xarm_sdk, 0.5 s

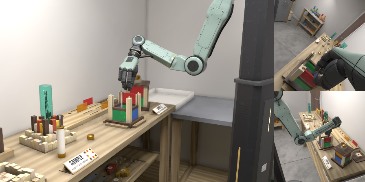R 441 293 159, 2 8 -100, -42 91 7, 16, tips 19 39 149, 31 74 150, 8 74 150, -13 48 79. Base. Camera -707 1273 467, 73 -65 -21, -67 -74 1
arm.set_servo_cartesian([440.6, 292.7, 158.8, 176.2, 3.3, -155.4])
arm.set_gripper_position(119)
arm.move_thumb(19.3, 38.5, 148.8)
arm.move_index(30.7, 73.8, 150.0)
arm.move_middle(8.5, 73.6, 149.8)
arm.move_ring(-13.3, 48.3, 79.3)
base.move(0.0, 0.0, 0.0)

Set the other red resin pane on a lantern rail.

arm.set_servo_cartesian([499.0, 300.9, 205.1, 173.5, 2.5, -173.7])
arm.set_gripper_position(116)
arm.move_thumb(19.3, 37.9, 148.9)
arm.move_index(30.7, 73.6, 149.9)
arm.move_middle(8.5, 73.4, 149.8)
arm.move_ring(-13.4, 48.3, 79.4)
